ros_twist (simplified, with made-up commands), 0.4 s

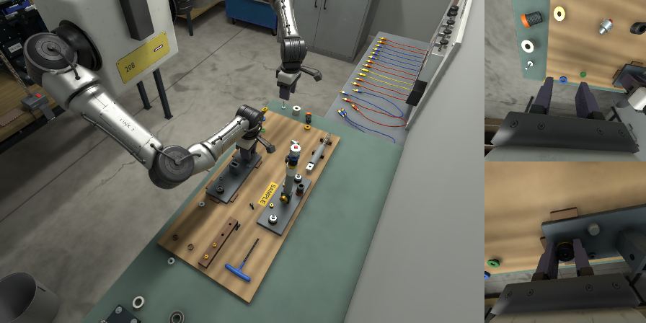R 396 92 46, -2 0 -100, -1 -100 0, 28. L 432 327 183, 0 0 -100, -1 -100 0, 40. Base. Camera 754 -534 865, -33 54 -77, 86 51 -1

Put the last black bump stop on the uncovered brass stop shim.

right_twist: {linear: {x: 0.000, y: 0.000, z: 0.000}, angular: {x: 0.00, y: 0.00, z: 0.00}}
right_gripper: {position: 0.043}
left_twist: {linear: {x: 0.000, y: 0.000, z: 0.000}, angular: {x: 0.00, y: 0.00, z: 0.00}}
left_gripper: {position: 0.040}
cmd_vel: {linear: {x: 0.000, y: 0.000}, angular: {z: 0.000}}
